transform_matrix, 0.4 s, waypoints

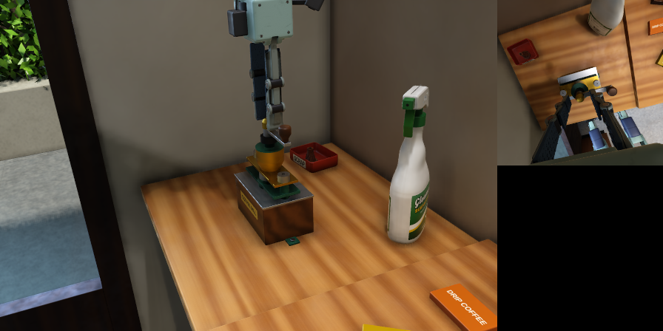R 544 61 209, 0 0 -100, -13 -99 0, 45. Base. Camera 194 -597 466, 38 82 -43, 89 -45 -7
matrix: 0.991 -0.133 -0.003 0.544 -0.133 -0.991 -0.001 0.061 -0.003 0.002 -1.000 0.209; gripper: 0.045
base: 0.000 0.000 0.000

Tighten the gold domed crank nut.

matrix: 0.991 -0.132 -0.003 0.544 -0.132 -0.991 -0.001 0.062 -0.003 0.001 -1.000 0.266
